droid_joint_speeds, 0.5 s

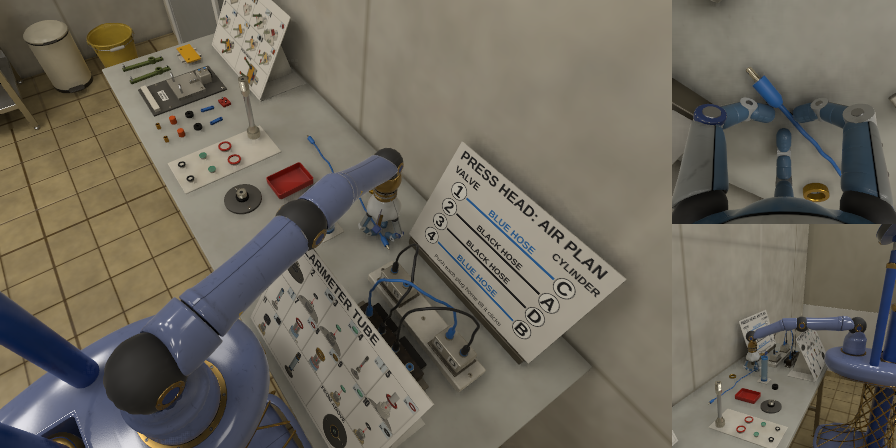R joints -15 85 4 28 -9 70 -78, 677 155 -1, -3 -9 -100, -13 99 -9, 24, tips 0 -20 132, 17 10 132, -17 10 131. Torso joints 594. Base. Camera 160 -317 982, 35 47 -81, 80 -60 0

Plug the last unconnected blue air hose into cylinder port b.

[0.00, 0.00, 0.00, 0.00, 0.00, 0.00, 0.00, 0.92, 0.000, 0.010, 0.000, -0.008, -0.005, 0.000, 0.005, -0.002, -0.001, 0.000, 0.000, 0.000, 0.000]
